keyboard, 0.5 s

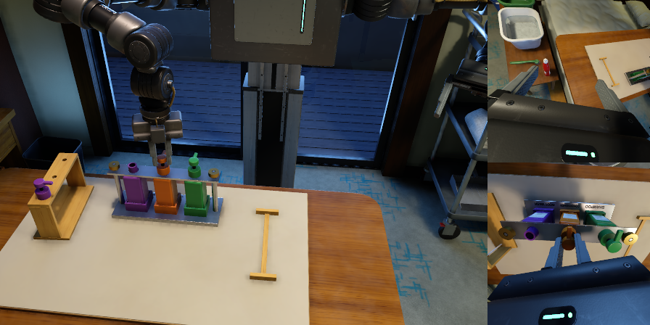R -196 640 840, -1 100 -2, 99 1 16, 22. L 467 473 759, -42 64 -64, -85 -3 53, 110. Base. Camera 820, 0 61 79, 100 -1 0

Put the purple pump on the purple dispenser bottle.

R> r2 z18
